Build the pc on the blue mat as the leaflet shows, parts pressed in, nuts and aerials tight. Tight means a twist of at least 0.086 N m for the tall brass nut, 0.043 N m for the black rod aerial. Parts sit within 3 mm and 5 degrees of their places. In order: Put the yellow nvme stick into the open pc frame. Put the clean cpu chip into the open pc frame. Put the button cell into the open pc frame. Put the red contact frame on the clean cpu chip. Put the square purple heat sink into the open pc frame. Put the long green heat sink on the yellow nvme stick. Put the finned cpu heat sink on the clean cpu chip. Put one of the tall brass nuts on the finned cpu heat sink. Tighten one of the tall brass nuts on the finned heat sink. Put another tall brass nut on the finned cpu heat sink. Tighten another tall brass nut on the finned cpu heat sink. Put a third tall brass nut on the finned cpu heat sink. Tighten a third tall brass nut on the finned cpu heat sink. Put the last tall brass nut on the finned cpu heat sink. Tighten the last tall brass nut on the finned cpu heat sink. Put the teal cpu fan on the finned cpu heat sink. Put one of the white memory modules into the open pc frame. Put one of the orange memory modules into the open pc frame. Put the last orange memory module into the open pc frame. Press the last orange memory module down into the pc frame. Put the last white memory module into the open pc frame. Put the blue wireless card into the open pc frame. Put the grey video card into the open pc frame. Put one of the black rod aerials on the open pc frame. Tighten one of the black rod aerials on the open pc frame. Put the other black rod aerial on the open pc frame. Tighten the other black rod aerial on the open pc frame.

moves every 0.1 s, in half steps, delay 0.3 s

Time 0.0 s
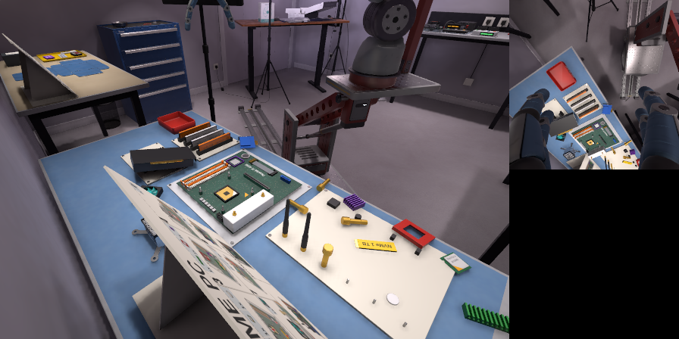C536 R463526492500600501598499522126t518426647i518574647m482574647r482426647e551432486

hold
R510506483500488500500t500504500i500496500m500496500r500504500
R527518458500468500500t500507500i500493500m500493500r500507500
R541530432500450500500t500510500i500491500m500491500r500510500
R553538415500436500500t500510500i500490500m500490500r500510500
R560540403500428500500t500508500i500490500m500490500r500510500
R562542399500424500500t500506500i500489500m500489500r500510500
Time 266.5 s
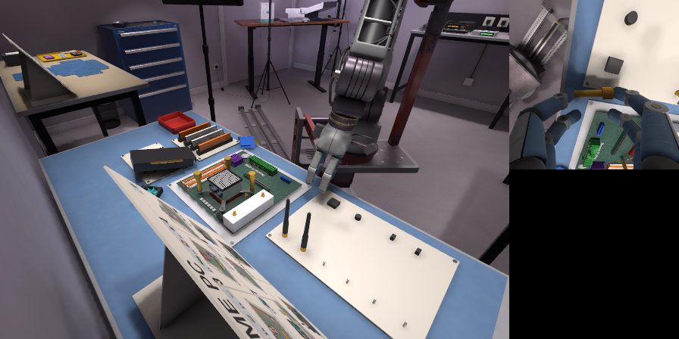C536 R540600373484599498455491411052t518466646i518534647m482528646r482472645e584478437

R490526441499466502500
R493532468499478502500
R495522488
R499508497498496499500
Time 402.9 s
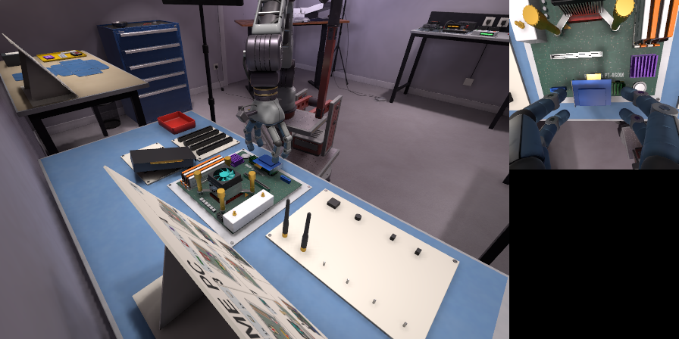C536 R507594399504600496434506575079t518452646i518547646m482547646r482453647e520498489

R518502485500498500500 B497496494
R517500487 B497496495
R513500489500498500500 B497497496
R512500491 B498498497
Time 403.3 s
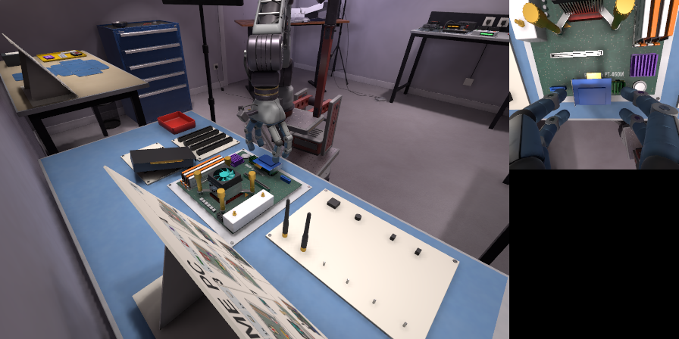C536 R507594399504600496434506575079t518452646i518547646m482547646r482453647e519500490

R508502493 B499498497
R505500496
R504500498
B499500500
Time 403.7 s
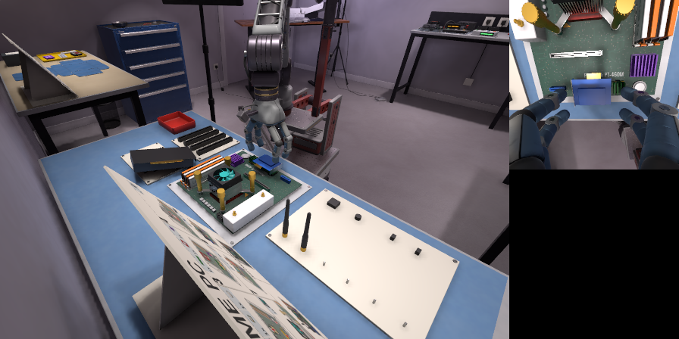C536 R507594399504600496434506575079t518452646i518547646m482547646r482453647e518501490

hold
hold
hold
R502500501498498503500t500501500i500499500m500499500
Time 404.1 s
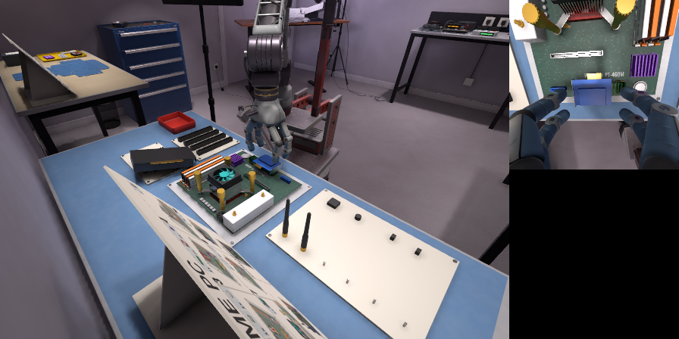C536 R507594399504600496434506575079t518452646i518547646m482547646r482453647e518502490

R507500504488486516500t500505500i500496500m500496500r500504500
R511500509478472531500t500508500i500492500m500492500r500507500
R516502512475454543500t500510500i500490500m500490500r500510500
R516504512477442552500t500511500i500489500m500489500r500511500
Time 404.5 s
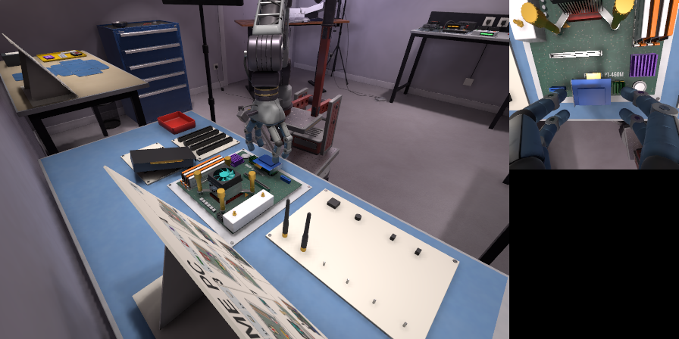C536 R507594400503600495434505575078t518453646i518547646m482547646r482453647e518501491

R517504510484432556500t500511500i500488500m500488500r500512500
R513506510492428558500t500511500i500488500m500488500r500512500
R511508509502428561500t500511500i500488500m500488500r500512500
R509508508507430564500t500502500i500497500m500497500r500504500
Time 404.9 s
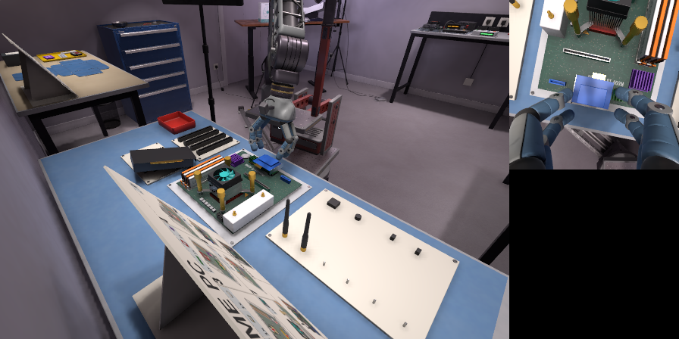C536 R509595401478595476414493551057t518464646i518537646m482538646r482462647e525494500

R508510507512432567500t500505499i500491498m500491498r500509498
R506510506517438567500t500501500i500498500m500498500r500502500
R505510503518448565500t500501500r500502500
R505512503515458559500t500504499i500495499m500495499r500506499
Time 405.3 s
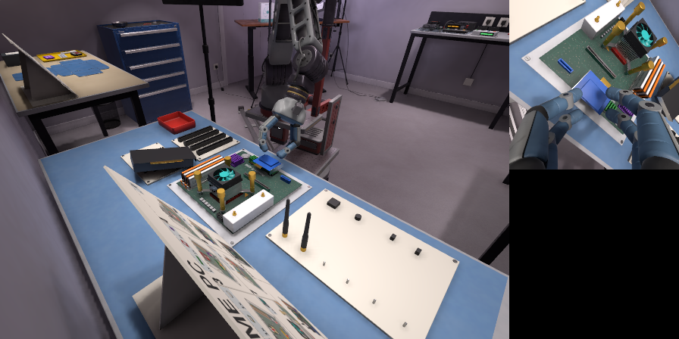C536 R511596402457580458412453502033t518476646i518525646m482525646r482475647e532491505

R507526504508474539500t500501501i500500501m500500501r500500501
R507534504503488518500t500502500i500496499m500496499r500504499
R502524504t500499501i500502501m500502501r500498501
R501508503
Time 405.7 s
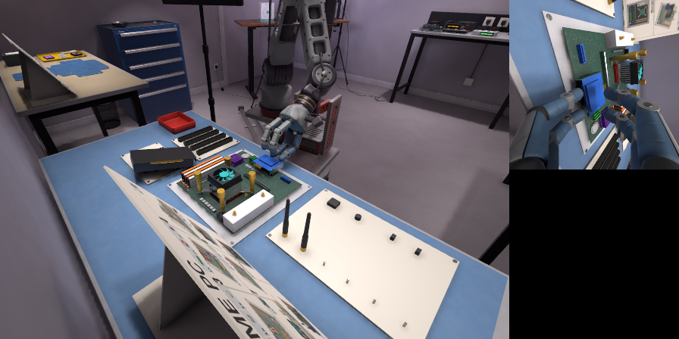C536 R512597403442562447449421465028t518478646i518521646m482522646r482479646e537493502

hold
R500500500500500500500
Ri500501500r500499500
R500500500
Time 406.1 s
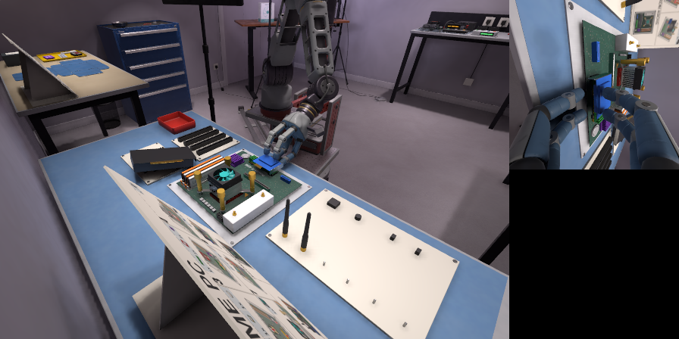C536 R513602403440558444458418461026t518478647i518521646m482521646r482479647e539495499

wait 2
R490500490
R480498482
R475498479
R477498480
R485500487
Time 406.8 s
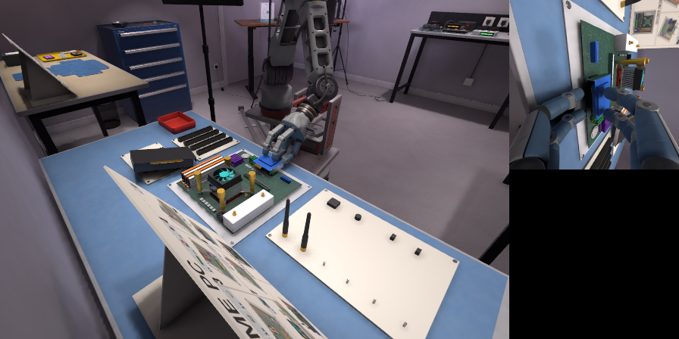C536 R512602402440558444458418461028t518478647i518522647m482522647r482478647e539495499

hold
hold
hold
Rt500503500i500497500m500497500r500503500
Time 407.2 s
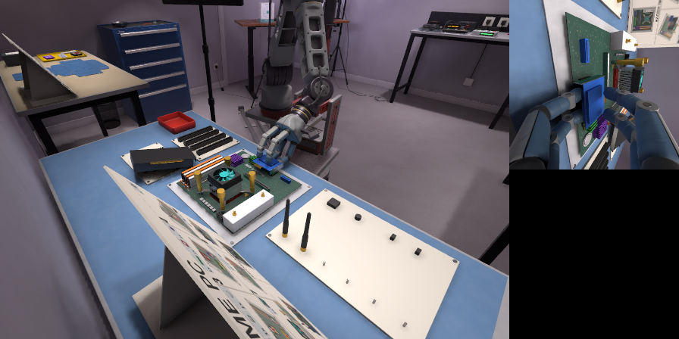C536 R508602399440558445458418461027t518478647i518522647m482522647r482478647e536497497

R501498503t500505500i500495500m500495500r500505500
R502496504t500502500i500495500m500495500
R503492502499500502500t500499500i500495500m500495500r500505500
R500490500i500495500m500495500r500505500
R498488499i500495500m500495500r500505500
R498488499i500495500m500495500r500501500
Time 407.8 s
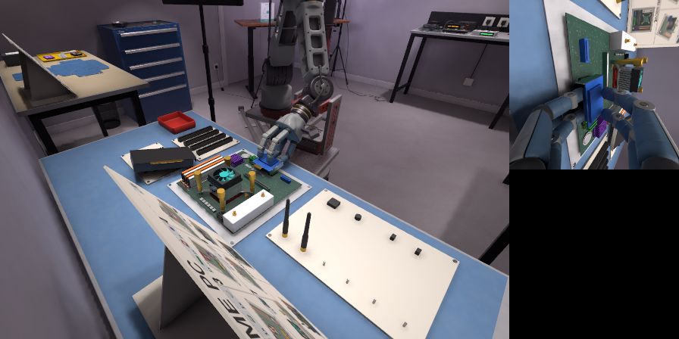C536 R508601399440557444458418461020t518481647i518517647m482517647r482482647e536496497

R499488497i500495500m500495500r500502499
R499492497i500495500m500495500
R498496499i500495500m500495500
Ri500495500m500499500
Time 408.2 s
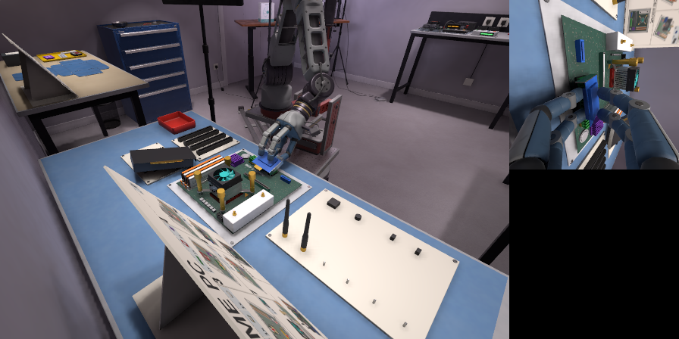C536 R508599399440557444458418461016t518479647i518512647m482512647r482482648e536495499

Rt500506499i500493497m500492497r500509497
Rt500514495i500483490m500481490r500522491
Rt500522490i500473482m500471481r500532483
Rt500522490i500471481m500469480r500534482
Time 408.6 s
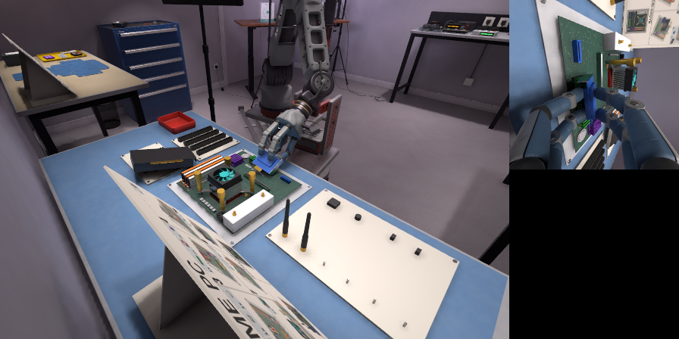C536 R508598399440557444458418461012t518479647i518507647m482509647r482482647e536495499

Rt500520490i500472482r500533482
hold
Rt500520491
hold
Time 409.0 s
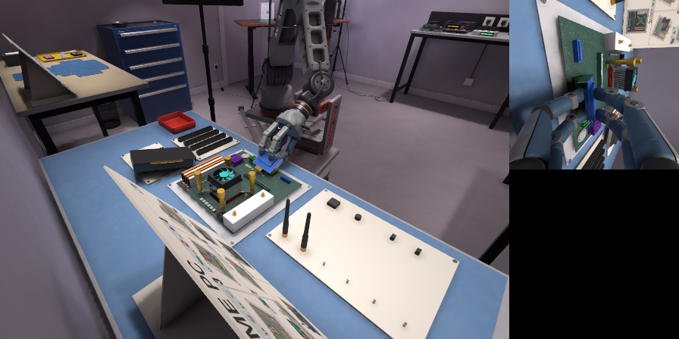C536 R508598399440557444458418461007t518483646i518505645m482507646r482484646e536495499

hold
R503476495500500496500
R505452491501504489500
R505450487504514472500
R504466484506524453500
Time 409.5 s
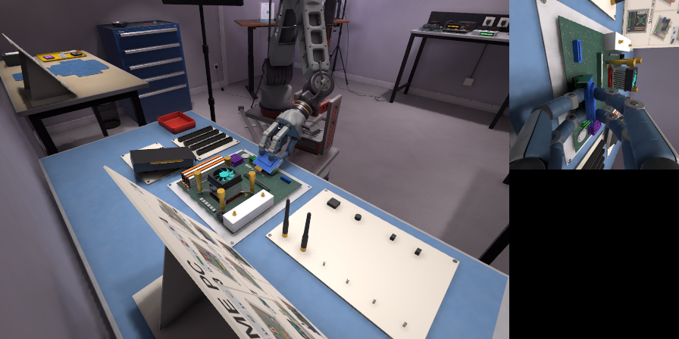C536 R508598399440557444458418461007t518483646i518506645m482507646r482484646e536495499

R507476479510526446500
R511484472517524450500
R513492468522522453500
R515494465530512455500
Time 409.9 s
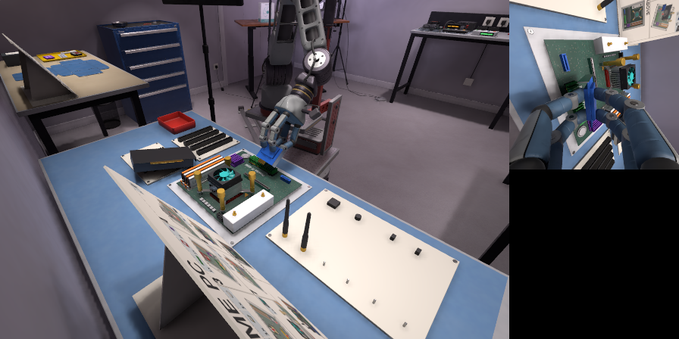C536 R509589396450573453435433465007t518483646i518506645m482507646r482484646e534492504

R518498457542494455500
R521502455547476453500
R517504462543464458500
R514506471533460466500
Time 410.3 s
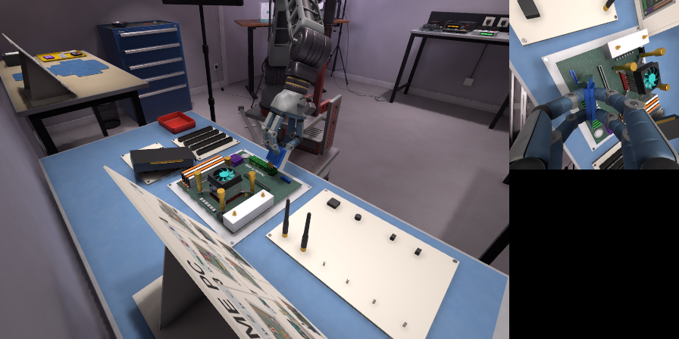C536 R513587390474593475413466464007t518483646i518506645m482507646r482484646e529496496

R510512478524466474500
R509512484514478483500
R502506492507490492500
hold
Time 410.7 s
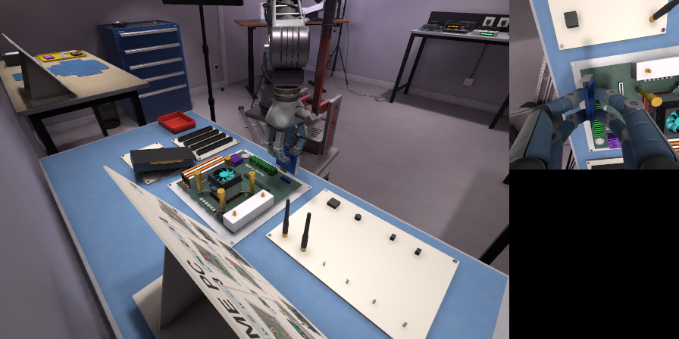C536 R517588383504600501421504439007t518483646i518506645m482507646r482484646e522514478

hold
hold
hold
hold
hold
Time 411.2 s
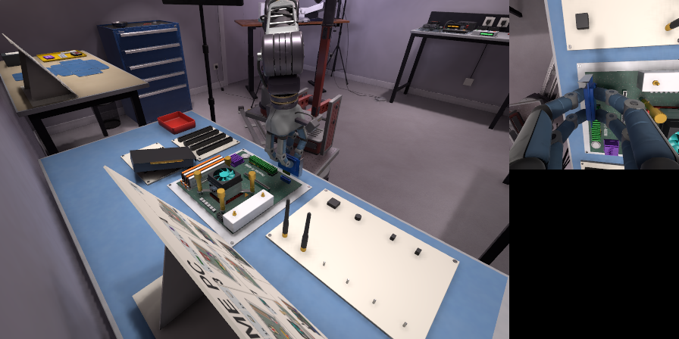C536 R518589382509599506426511434007t518483646i518506645m482507646r482484646e520522472

R500502500498500499500
R498504503493500496500
R496506507487502490500
R495506509485504489500
R495508509485504489500
R493508508486502492500
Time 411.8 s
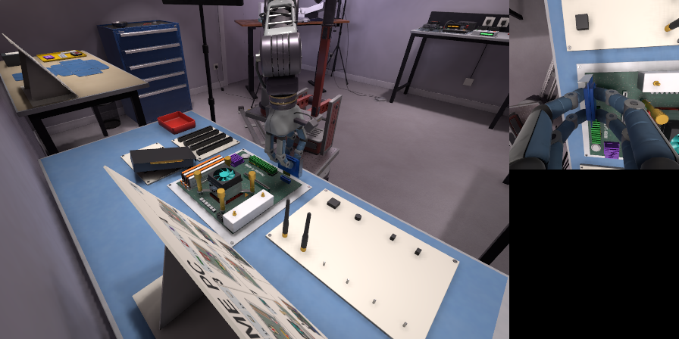C536 R518590382511599502426510433007t518483646i518506645m482507646r482484646e520520473

R494508506491502495500
R499510502
R500510500498500499500
R500508500
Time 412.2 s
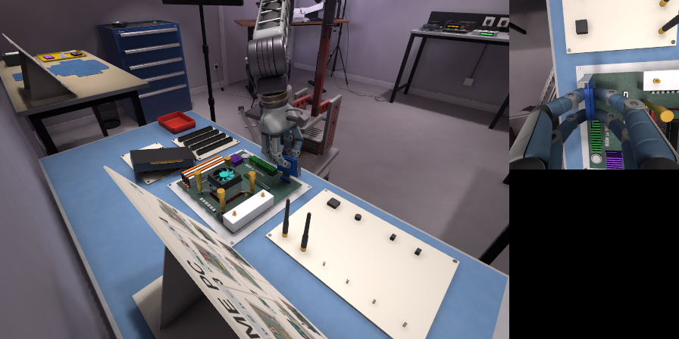C536 R517592384518598492425508434007t518483646i518506645m482507646r482484646e517512479

hold
hold
hold
hold
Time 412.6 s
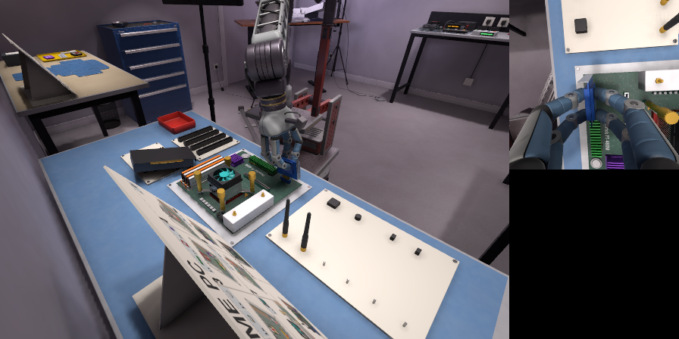C536 R517594384519598491425508434007t518483646i518506645m482507646r482484646e517511480

R498500503
R498500503503500502500
R502502497509500508500
R507504492517500514500
R509506492516500516500
R508508493514500512500i500473483m500470482r500533482
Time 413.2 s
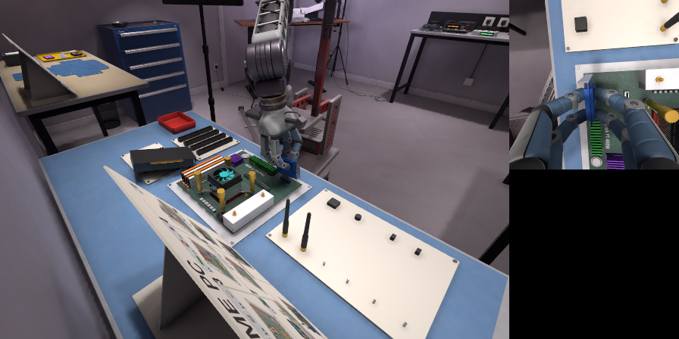C536 R517594384518598493425509434007t518483646i518506645m482507646r482485646e517511480

R506510494509500508500
R504514498
R502518501
R500522500
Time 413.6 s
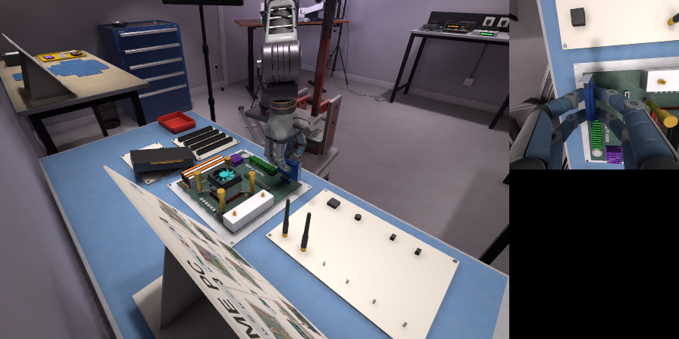C536 R518594382508600503424508435007t518483646i518506645m482507646r482485646e520518474

R500526500i500474484m500471482
R500528500
R500526500t500520491i500472483m500470482r500532483
R500530500
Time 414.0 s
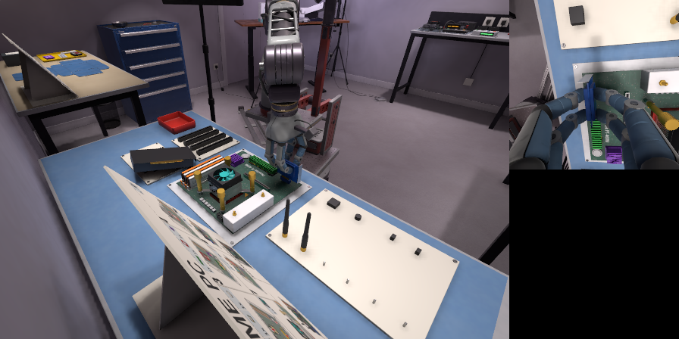C536 R518595382508600504424508435006t518483645i518505645m482507646r482485646e521520473

R502532501
R502534501
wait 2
R500516500t500511496i500484492m500483492r500519493
R500504500t500501500i500498500m500498500r500502500
R502502501t500499500i500501500m500501500r500501500
R502500501r500500499
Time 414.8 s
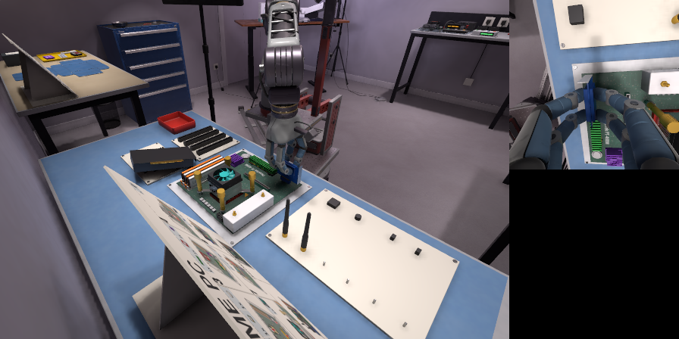C536 R518596382508600503424508435006t518483645i518505645m482507646r482485646e521520473

R500490500t500500499i500500499m500500499r500500499
R500476500t500499499i500500499r500499499
R500462500t500496500i500503500m500503500r500496500
R500460500t500491501i500512500m500511500r500493500
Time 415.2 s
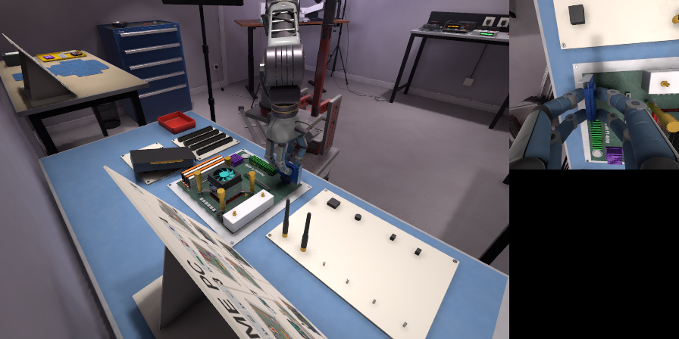C536 R518595382508600504424508435011t518481646i518508646m482510646r482483647e521520473

R500474500t500493501i500515501m500515500r500495501
Rt500497501m500511501
Rt500501500
Rt500502500
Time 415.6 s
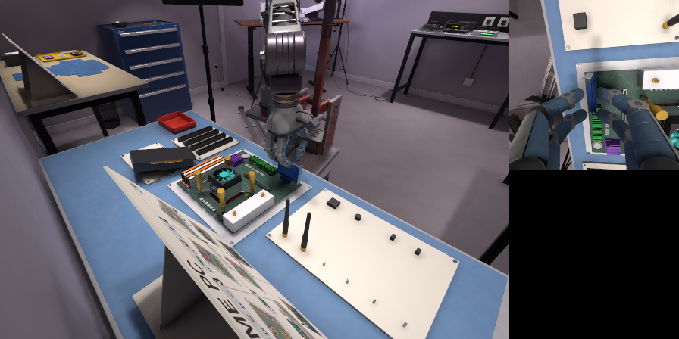C536 R518589382508600504424508435019t518477646i518512646m482513646r482479646e521519474

Rt500502500
Rt500502500
R496500500500498500500t500499500i500503500m500503499r500497499
R474490506498488503500t500495500i500507500m500506499r500494499
R447480511495476504500t500491500i500510500m500509500r500490500
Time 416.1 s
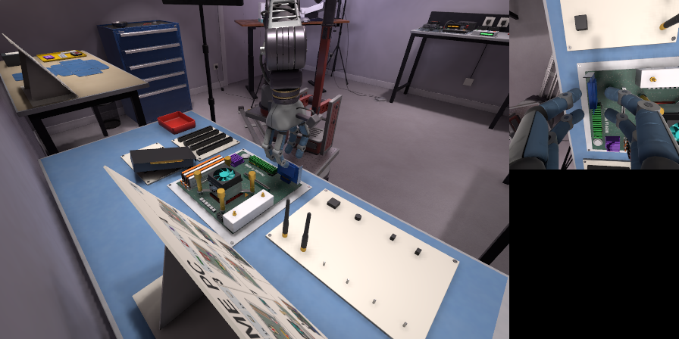C536 R518587382508600504424508435032t518475646i518523646m482524647r482476647e521519474

R421482517494464506500t500489500i500511500m500511500r500489500
R401492520493456508500t500489500i500511500m500512500r500488500
R388498523492454509500t500489500i500511500m500512500r500488500
R385498524494452510500t500489500i500512500m500512500r500488500
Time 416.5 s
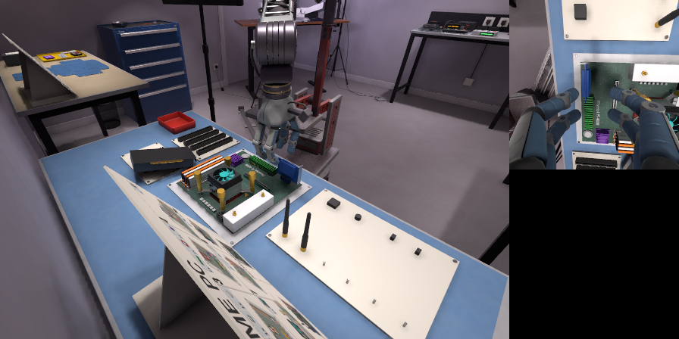C536 R510585384505600503433505426046t518469646i518531646m482530647r482469646e519517475

R384500526496450511500t500489500i500512500m500512500r500488500
R382500525496450511500t500489500i500512500m500512500r500489500
R382498525496452511500t500489500i500512500m500511500r500489500
R385500524498452512500t500489500i500511500m500511500r500489500
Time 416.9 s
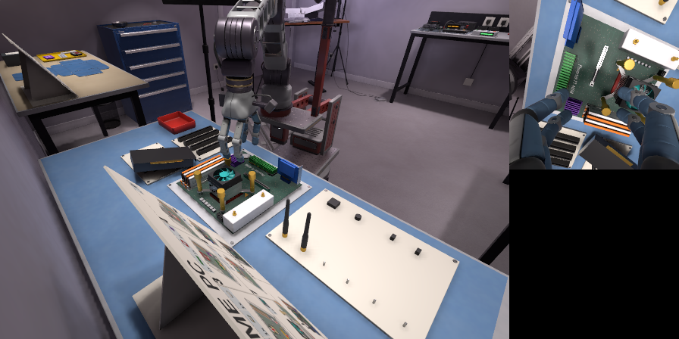C536 R487584389498600499462498408074t518454646i518545647m482545647r482455646e510513480

R385500524498452512500t500492500i500509500m500509500r500491500
R382500525498452515500
R382500525498452515500
R387502525501452514500
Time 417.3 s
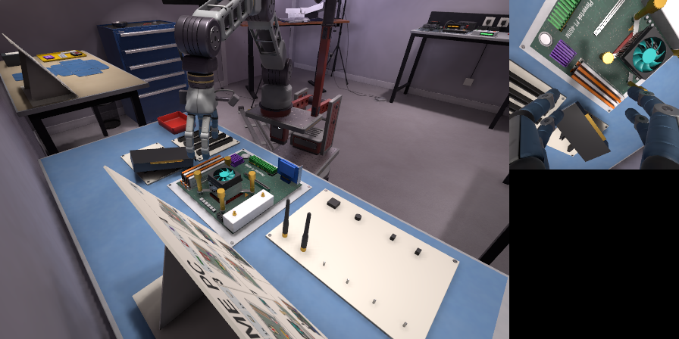C536 R461584394491599494498494400102t518440647i518559647m482559647r482441647e501511485

R398510522501454514500
R416518519501458514500
R446530510501474510500
R475538504
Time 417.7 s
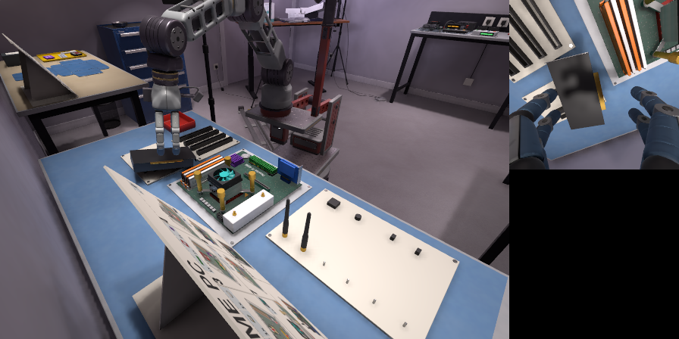C536 R436585400485598490533496406108t518438647i518562647m482562647r482438647e491511488

R495528501502498501500
hold
hold
hold
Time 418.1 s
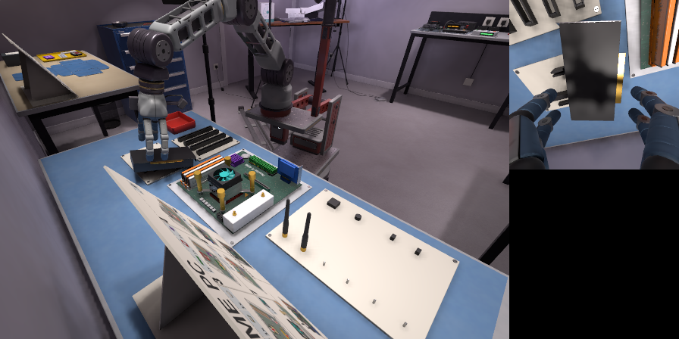C536 R426591402481598488548498412109t518438647i518562647m482562647r482438647e486514489

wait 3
R504518500498502496500
R509534500496502495500
R504534500498502496500
R499524497
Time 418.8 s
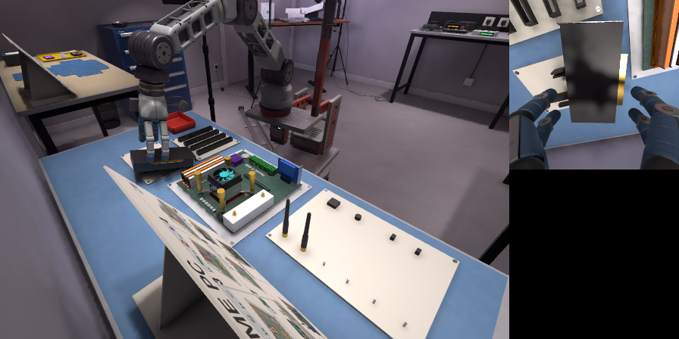C536 R427592402481598488548498412109t518438647i518562647m482563647r482438647e486514489

R497520498
R497514498
R498508499
hold
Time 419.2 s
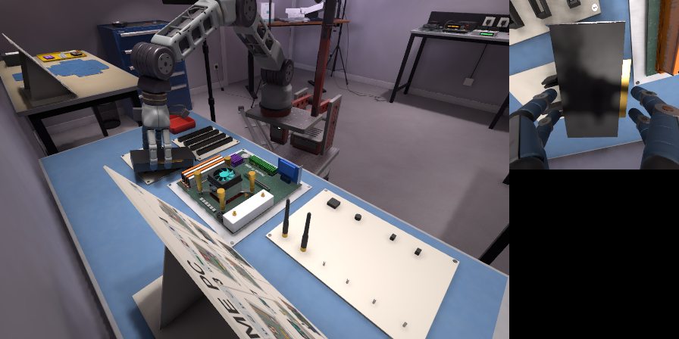C536 R427598402484598487547496412109t518438647i518562647m482563647r482438647e485515488

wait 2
Rt500505500i500497500m500497500r500503500
Rt500509500i500494500m500494500r500507500
Rt500511500i500491500m500491500r500510500
Rt500505500i500489500m500490500r500511500
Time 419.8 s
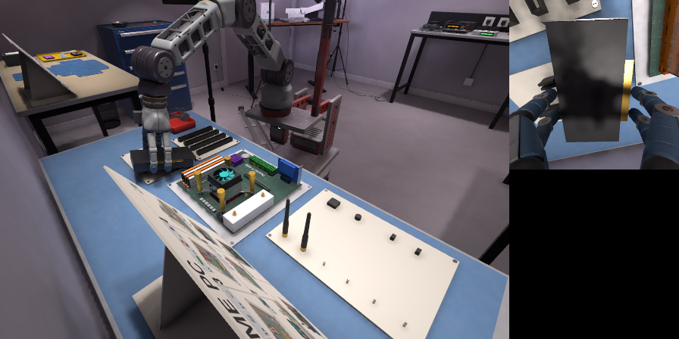C536 R427600401484598487547496412108t518438647i518562647m482562647r482438647e485516488

Rt500495500i500489500m500489500r500511500
Rt500500501i500495501m500495501r500506501
Rt500510501i500486501m500485501r500517501
Rt500519501i500474499m500473499r500530499
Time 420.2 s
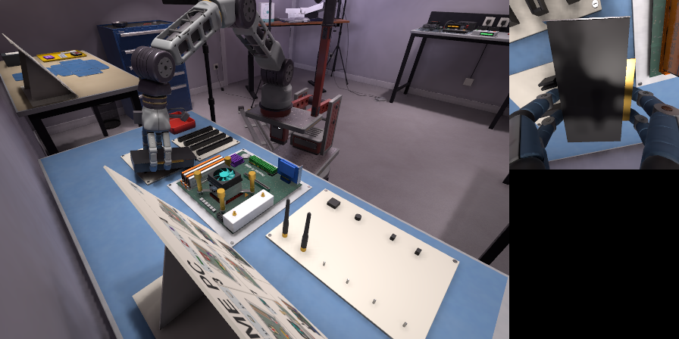C536 R427600401484598487547496412094t518445646i518555647m482555647r482446646e485516488

Rt500518500i500471498m500471498r500532498
R500500500498500499500t500516500i500477499m500476499
R500500500i500481500m500480500
Ri500482500r500530497
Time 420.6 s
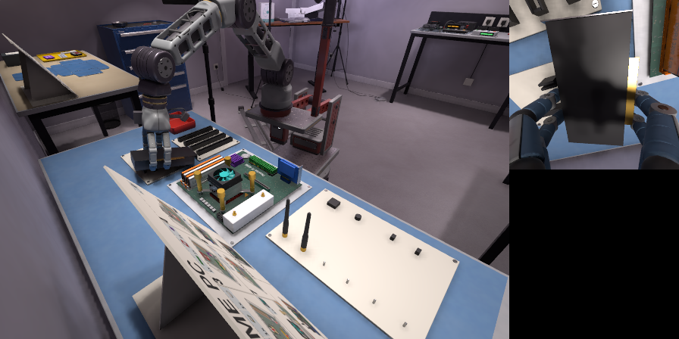C536 R427600401483598487547496412083t518447647i518546647m482548647r482449647e485516488

hold
R498488503499506497500
R496468507501518494500
R491454511502538488500
R489456515505558480500
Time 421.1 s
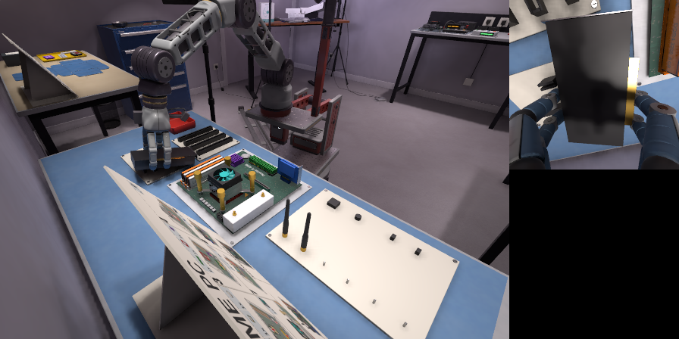C536 R427600401484598487547496412083t518447647i518546646m482547646r482449647e485516488

R484468521508570477500
R480480528510574478500
R477492535513576482500
R475496539516574484500
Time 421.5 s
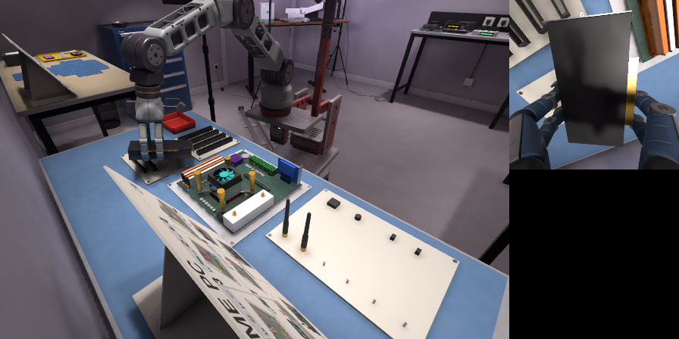C536 R426593404490599492521494402083t518447647i518546646m482547646r482449647e482517488

R477500535518572485500
R478506534519572488500
R481512529517560491500
R485518522513542494500
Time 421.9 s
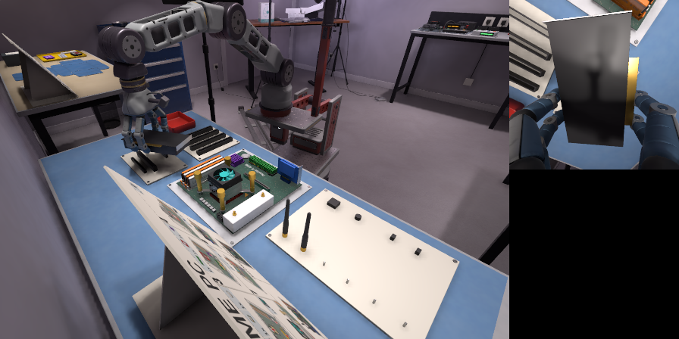C536 R422590411502600503466504406083t518447647i518546646m482547646r482449647e475525486

R492516514507522495500
R497508505504508498500
hold
hold
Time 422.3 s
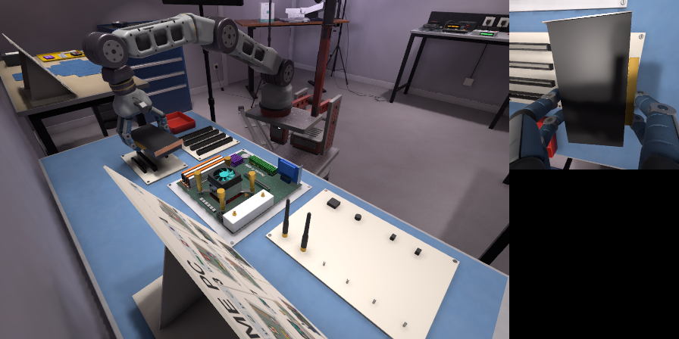C536 R418593418512599512430517430083t518447647i518546646m482547646r482449647e469534484

hold
hold
hold
hold
R499500502501500498500
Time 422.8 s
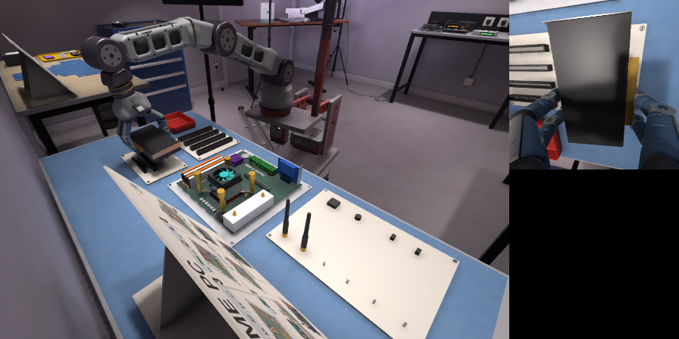C536 R418594418514598513428519433083t518447647i518546646m482547646r482449647e468536484

R501504503503502495500
R500508504505502491500
R500508504506502490500
R500510504506502490500
R500510504506502490500
R501510505505502491500
